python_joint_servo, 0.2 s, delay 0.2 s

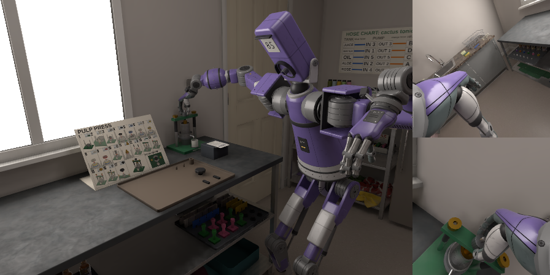R joints 73 114 -64 72 85 -52 43, 250 -785 226, 0 0 -100, 31 -95 0, 32, tips 14 23 125, 23 70 125, 5 69 125, -10 42 59. L joints 114 113 -60 122 96 -78 17, 328 453 321, 0 0 -100, -100 -9 0, 96, tips 15 12 123, 21 -106 124, 4 -106 125, -13 -107 122. Torso joints 432. Base. Camera 980 881 611, -44 -85 -29, -88 47 -3
right.servo_j([1.271, 1.984, -1.118, 1.262, 1.483, -0.908, 0.751])
right.gripper.move(0.032)
right.move_thumb(0.014, 0.023, 0.125)
right.move_index(0.023, 0.070, 0.125)
right.move_middle(0.005, 0.069, 0.125)
right.move_ring(-0.010, 0.042, 0.059)
left.servo_j([1.998, 1.980, -1.043, 2.136, 1.682, -1.368, 0.288])
left.gripper.move(0.096)
left.move_thumb(0.015, 0.012, 0.123)
left.move_index(0.021, -0.106, 0.124)
left.move_middle(0.004, -0.106, 0.125)
left.move_ring(-0.013, -0.107, 0.122)
torso.move(0.432)
base.move(0.000, 0.000, 0.000)

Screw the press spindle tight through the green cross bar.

right.servo_j([1.608, 1.893, -1.247, 0.954, 1.962, -0.990, -0.424])
right.gripper.move(0.024)
right.move_thumb(0.015, 0.029, 0.125)
right.move_index(0.023, 0.066, 0.125)
right.move_middle(0.006, 0.066, 0.125)
right.move_ring(-0.010, 0.040, 0.066)
left.servo_j([1.997, 1.978, -1.042, 2.136, 1.681, -1.369, 0.289])
